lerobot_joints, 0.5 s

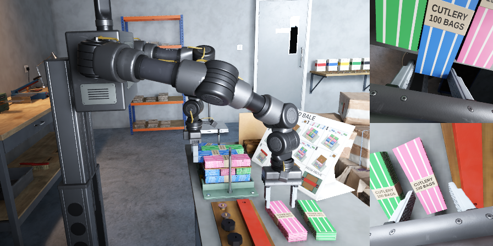R joints 81 25 -120 53 -58 13 36, 623 -352 71, 0 0 -100, -100 5 0, 67. L joints 86 -9 -116 101 -66 -9 20, 375 -26 114, 0 0 -100, 2 -100 0, 64. Torso joints 911. Base. Camera 308 -1191 583, 3 96 -27, 100 -4 -3
{"right_j1.pos": 81.5, "right_j2.pos": 25.3, "right_j3.pos": -119.8, "right_j4.pos": 53.0, "right_j5.pos": -58.0, "right_j6.pos": 12.5, "right_j7.pos": 36.3, "right_grip.pos": 61, "left_j1.pos": 86.1, "left_j2.pos": -8.6, "left_j3.pos": -115.8, "left_j4.pos": 101.2, "left_j5.pos": -65.9, "left_j6.pos": -8.6, "left_j7.pos": 20.0, "left_grip.pos": 58, "t1.pos": 911.0, "forward.pos": 0.0, "left.pos": 0.0, "turn_left.pos": 0.0}

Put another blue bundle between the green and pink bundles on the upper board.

{"right_j1.pos": 81.5, "right_j2.pos": 25.4, "right_j3.pos": -119.8, "right_j4.pos": 53.2, "right_j5.pos": -58.0, "right_j6.pos": 12.5, "right_j7.pos": 36.3, "right_grip.pos": 61, "left_j1.pos": 85.6, "left_j2.pos": -9.3, "left_j3.pos": -115.6, "left_j4.pos": 104.2, "left_j5.pos": -66.8, "left_j6.pos": -10.2, "left_j7.pos": 23.6, "left_grip.pos": 58, "t1.pos": 911.0, "forward.pos": -0.1, "left.pos": 0.0, "turn_left.pos": 0.0}
